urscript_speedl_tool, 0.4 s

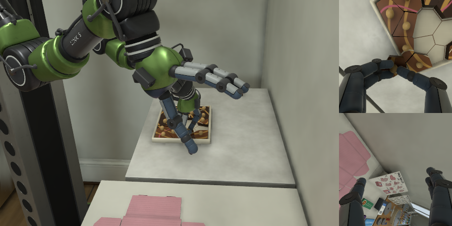R 53 271 482, 69 53 -49, 44 -85 -30, 126, tips 0 -75 146, 12 74 147, -12 74 147. L 38 632 1039, -2 100 -3, 64 4 77, 5, tips 0 11 129, 12 -12 130, -12 -11 131. Base. Camera 687, -2 47 88, 100 4 0

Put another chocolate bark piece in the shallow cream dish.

speedl(in_tool([0.000, 0.000, 0.000, 0.00, 0.00, 0.00]), a=5) # right
rq_move(0) # right
set_thumb([0.000, 0.000, 0.000]) # right
set_index([0.000, 0.000, 0.000]) # right
set_middle([0.000, 0.000, 0.000]) # right
speedl(in_tool([0.015, 0.147, -0.005, 0.00, -0.07, -1.49]), a=5) # left
rq_move(255) # left
set_thumb([0.000, 0.000, 0.000]) # left
set_index([0.000, 0.000, 0.000]) # left
set_middle([0.000, 0.000, 0.000]) # left
set_base([0.000, 0.000, 0.000])
